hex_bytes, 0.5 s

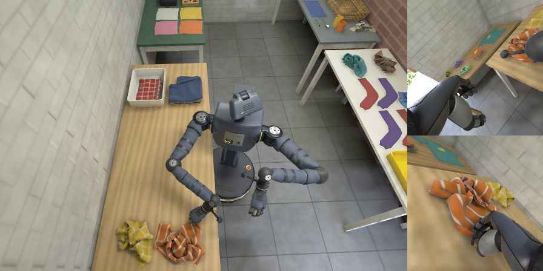R -45 1410 260, -5 100 -6, -88 -7 -47, 0, tips 17 47 119, 20 61 124, 4 61 124, -13 60 122, -28 62 109. L 256 1220 303, -2 100 -8, 27 9 96, 52, tips 15 -13 124, 21 -80 125, 4 -81 125, -13 -80 122, -27 -82 110. Base. Camera 1423, -1 85 53, 100 1 0

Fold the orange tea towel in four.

8027DB7F9800800800FFF7FE8267F28047E37F77FD7E27F98007D98008047D580080080080080080080074D800800800800800800800800800800800800800800800800800800
